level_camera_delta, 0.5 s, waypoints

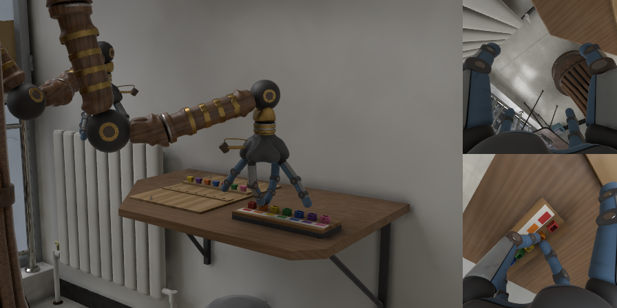R 88 374 1470, 0 100 0, 62 0 79, 5, tips 0 -12 179, 137 0 165, 0 13 179, -136 0 165. L -455 257 1986, 0 100 0, 88 0 -48, 195, tips 0 110 179, 110 0 179, 0 -110 179, -110 0 179. Camera 432, 0 17 99, 100 0 0

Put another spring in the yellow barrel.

R500500500500500500505t500497500i502500499m500503500r498500499 L500500500
